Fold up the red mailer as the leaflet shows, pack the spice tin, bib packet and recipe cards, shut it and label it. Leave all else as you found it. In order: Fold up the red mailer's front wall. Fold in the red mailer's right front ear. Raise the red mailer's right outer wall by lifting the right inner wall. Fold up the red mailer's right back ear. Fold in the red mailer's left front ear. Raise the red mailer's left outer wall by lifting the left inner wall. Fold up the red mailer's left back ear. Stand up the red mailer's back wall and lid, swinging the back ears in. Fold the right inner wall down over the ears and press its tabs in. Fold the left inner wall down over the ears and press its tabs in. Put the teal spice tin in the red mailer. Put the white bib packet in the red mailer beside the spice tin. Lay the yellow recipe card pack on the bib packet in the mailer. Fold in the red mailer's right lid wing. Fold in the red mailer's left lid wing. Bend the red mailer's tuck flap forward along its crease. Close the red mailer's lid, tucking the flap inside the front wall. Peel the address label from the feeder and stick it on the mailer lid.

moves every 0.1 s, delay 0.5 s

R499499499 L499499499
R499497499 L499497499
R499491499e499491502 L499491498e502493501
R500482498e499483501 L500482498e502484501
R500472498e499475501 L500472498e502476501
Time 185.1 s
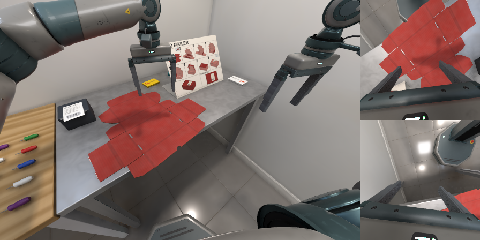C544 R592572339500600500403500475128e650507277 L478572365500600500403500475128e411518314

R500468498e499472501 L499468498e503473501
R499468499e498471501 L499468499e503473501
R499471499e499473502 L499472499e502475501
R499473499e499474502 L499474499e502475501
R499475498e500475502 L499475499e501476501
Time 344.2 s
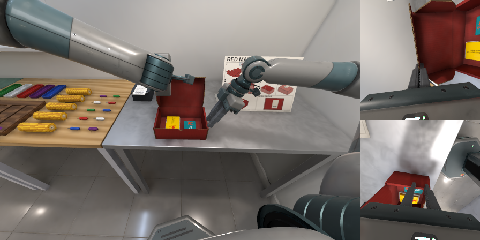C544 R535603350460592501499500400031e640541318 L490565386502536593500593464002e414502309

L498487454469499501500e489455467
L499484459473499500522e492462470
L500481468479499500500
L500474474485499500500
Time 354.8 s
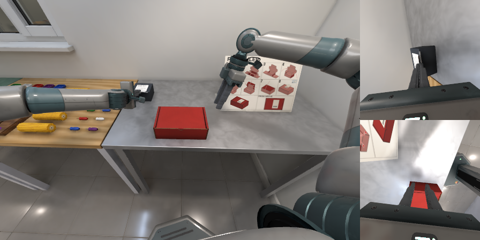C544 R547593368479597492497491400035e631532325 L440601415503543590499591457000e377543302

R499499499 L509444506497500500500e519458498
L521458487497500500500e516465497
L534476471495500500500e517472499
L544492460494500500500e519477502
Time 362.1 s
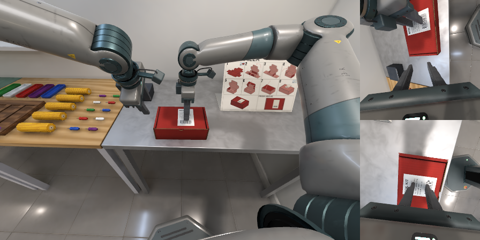C544 R510601357500600503497503400035e593521344 L469580351502588547498547412050e396488288

R501489499500500500503
R508474498500500501500
R518461497501500503505
R534462494502499505500 L500498498
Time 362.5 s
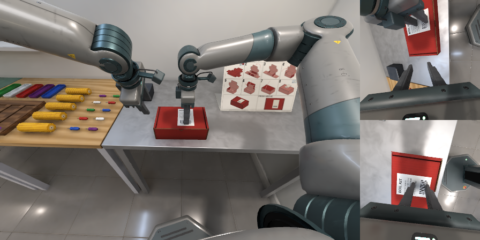C544 R510603354500600503497503400035e593521345 L469580351502588547498547412050e396488289

R547470493502499506505e559499471
R556479493502499507500e567508465
R558482493502500507506e569513460
R558482493502500507500
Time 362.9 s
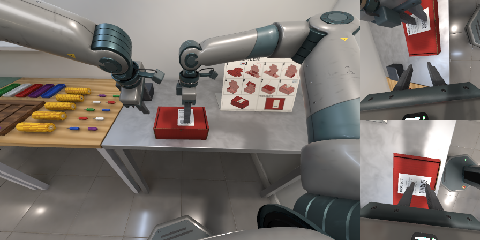C544 R512596354499600503497503400043e597519342 L469580351502588547498547412050e396488288

R558482492502500507506
R557481492502499507500
R555483492502499507500
R538488494
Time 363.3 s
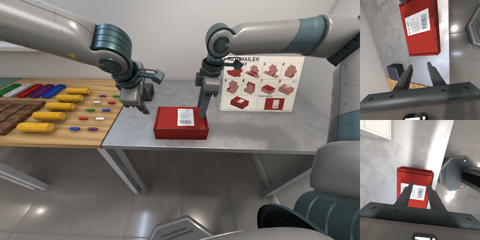C544 R530587352490599506498506400054e619520330 L469580351502588547498547412050e395488288

R519494496
hold
hold
hold
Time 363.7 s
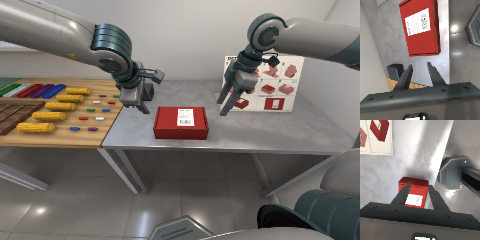C544 R549581350481598509498508400060e640529314 L469580351502588547498547412050e395488289

hold
hold
hold
hold
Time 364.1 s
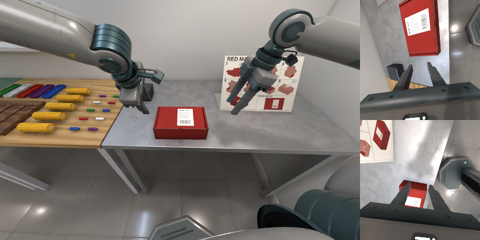C544 R554580349479597509498509400060e644532309 L469580351502588547498547412050e395489288

hold
hold
hold
hold
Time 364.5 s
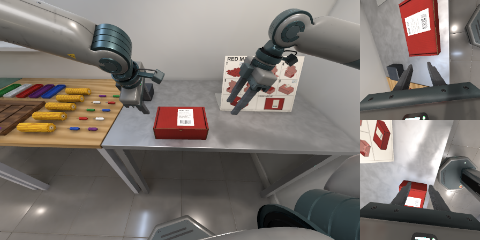C544 R554580349480597509498509400060e644532310 L469580351502588547498547412050e395488289

hold
hold
hold
hold
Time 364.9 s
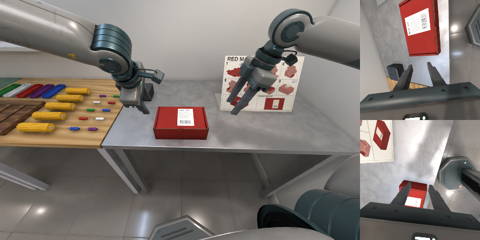C544 R554580349480598509498509400060e644532310 L469580351502588547498547412050e395488289

hold
hold
hold
hold
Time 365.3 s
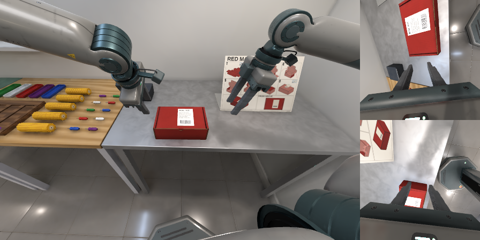C544 R554580349480597509498509400060e644532310 L469580351502588547498547412050e395488289

done
